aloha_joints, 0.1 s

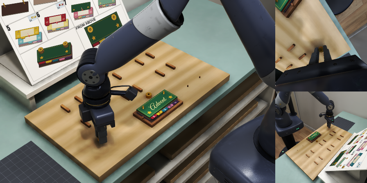R joints -49 45 86 0 48 -29, 368 356 54, 1 0 -100, -98 20 -1, 17. Torso joints 539. Camera -330 701 843, 64 -43 -64, -57 -82 -2
[-0.859, 0.785, 1.509, -0.008, 0.843, -0.505, 0.16, 0.539]

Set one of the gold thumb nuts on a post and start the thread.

[-0.846, 0.723, 1.522, -0.009, 0.889, -0.819, 0.11, 0.539]
